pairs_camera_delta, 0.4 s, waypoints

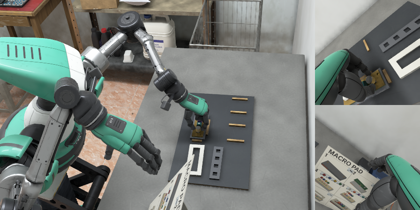R -57 121 933, 10 75 65, 97 9 -25, 96, tips 15 -12 123, 21 106 124, 4 106 125, -13 107 122, -28 104 102. L 145 80 1473, 11 76 65, -97 -6 23, 10, tips 14 -29 124, 15 -63 125, 7 -45 63, -10 -42 56, -22 -42 51. Base. Camera 1077, -10 -76 -65

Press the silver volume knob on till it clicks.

R: position x=+0 y=+0 z=+0 | L: position x=-2 y=-10 z=-8 grip=+1 thumb thumb_x=+0 thumb_y=+0 thumb_z=+0 index index_x=+0 index_y=-2 index_z=+0 middle middle_x=+0 middle_y=+3 middle_z=+7 ring ring_x=+0 ring_y=+2 ring_z=+7 little little_x=+0 little_y=+2 little_z=+5
